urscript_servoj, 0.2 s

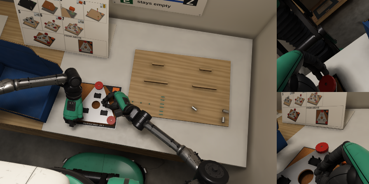R joints 41 58 -80 108 45 -9 70, 406 -55 49, -10 74 -66, 99 15 2, 0, tips 15 41 124, 23 50 125, 6 48 122, -10 41 60, -22 41 55. L joints 79 23 -107 85 113 -88 -125, 335 67 50, 0 0 -100, 100 -6 0, 30, tips 14 -22 124, 24 -68 126, 6 -67 126, -10 -43 56, -22 -42 51. Torso joints 366. Base. Camera 124 -239 1146, 30 4 -95, 12 -99 0
servoj([0.7151, 1.0150, -1.3907, 1.8851, 0.7910, -0.1593, 1.2259]) # right
rq_move(255) # right
set_thumb([0.015, 0.041, 0.124]) # right
set_index([0.023, 0.050, 0.125]) # right
set_middle([0.006, 0.048, 0.122]) # right
set_ring([-0.010, 0.041, 0.060]) # right
set_little([-0.022, 0.041, 0.055]) # right
servoj([1.3861, 0.4025, -1.8668, 1.4836, 1.9643, -1.5314, -2.1864]) # left
rq_move(174) # left
set_thumb([0.014, -0.022, 0.124]) # left
set_index([0.024, -0.068, 0.126]) # left
set_middle([0.006, -0.067, 0.126]) # left
set_ring([-0.010, -0.043, 0.056]) # left
set_little([-0.022, -0.042, 0.051]) # left
set_torso([0.366])
set_base([0.000, 0.000, 0.0000])

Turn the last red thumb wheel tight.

servoj([0.7107, 1.0076, -1.4043, 1.8644, 0.7913, -0.1575, 1.2198]) # right
set_thumb([0.015, 0.044, 0.123]) # right
set_index([0.024, 0.049, 0.125]) # right
set_middle([0.006, 0.050, 0.124]) # right
set_ring([-0.011, 0.041, 0.060]) # right
set_little([-0.021, 0.041, 0.055]) # right
servoj([1.3885, 0.3994, -1.8668, 1.4802, 1.9607, -1.5318, -2.1832]) # left
rq_move(214) # left
set_thumb([0.015, -0.037, 0.121]) # left
set_index([0.023, -0.059, 0.123]) # left
set_middle([0.006, -0.060, 0.123]) # left
set_little([-0.021, -0.042, 0.051]) # left
set_base([0.000, 0.000, -0.0005])
